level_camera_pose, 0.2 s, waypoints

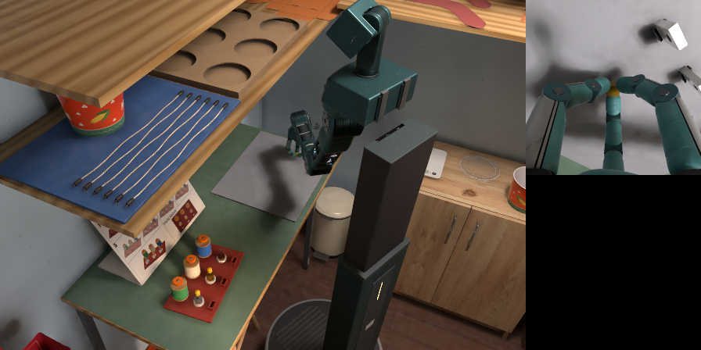R 162 1295 1617, 0 100 1, -10 1 -100, 10, tips 0 -13 151, 11 6 152, -12 7 152. Base. Camera 2223, 1 66 75, 100 -1 0
R540824654500600501490501400010t500500500i500500500m500500500 B500500500

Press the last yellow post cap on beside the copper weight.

R534823642500600500496500400000t500513494i483491489m517491489 B500500499
